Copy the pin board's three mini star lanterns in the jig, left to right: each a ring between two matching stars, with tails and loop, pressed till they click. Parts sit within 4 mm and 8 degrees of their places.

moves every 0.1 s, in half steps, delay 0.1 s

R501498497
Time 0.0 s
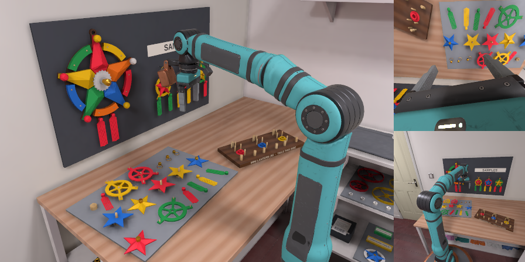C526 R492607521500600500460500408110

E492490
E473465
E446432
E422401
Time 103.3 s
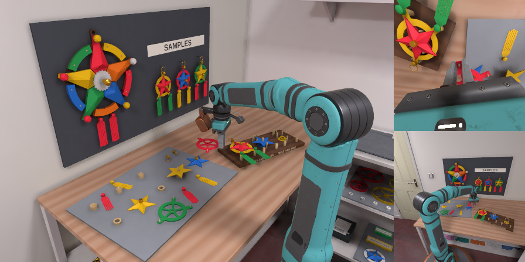C526 R530658534500600500460500408013

R623500544
R623498543
R623498542
R622498545
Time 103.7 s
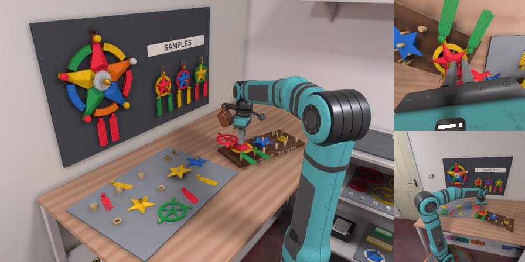C526 R552658542499600500458500409013

R622500545
R620500546
R614502542
R604504538
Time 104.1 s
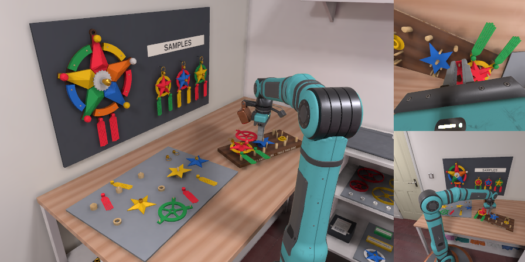C526 R576658552499600500458500409013

R581508528
R560510521
R537516514
R523518507
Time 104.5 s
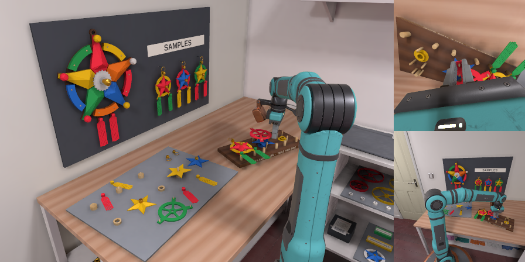C526 R588660556499600500458500409013

R510514502
hold
hold
R501498497
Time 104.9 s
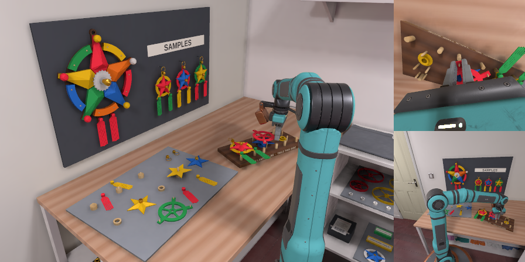C526 R590662557500600500458500409013

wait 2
R502500499500498500500
R500504500
R500508500
R501512497
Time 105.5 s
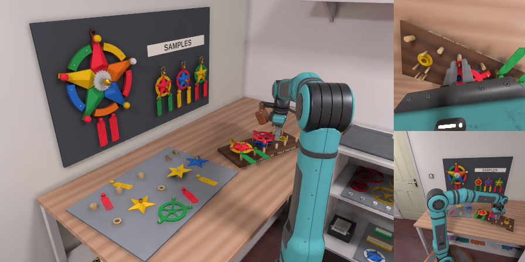C526 R590663557500600500459500409013

R501514497
R501516497
R501514497
R501512497
